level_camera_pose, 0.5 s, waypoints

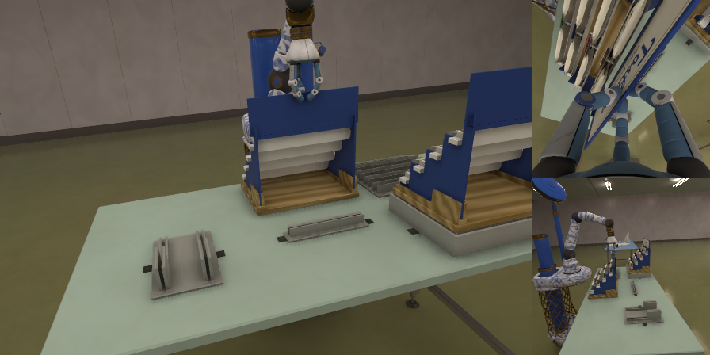R 96 159 1026, 1 100 -5, 27 -5 -96, 9, tips 0 -7 146, 12 9 147, -12 9 147. Base. Camera 492, -2 36 93, 100 7 0
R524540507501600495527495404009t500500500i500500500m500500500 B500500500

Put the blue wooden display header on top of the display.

R524540506501600495526495404019t500493499i504502500m496502500
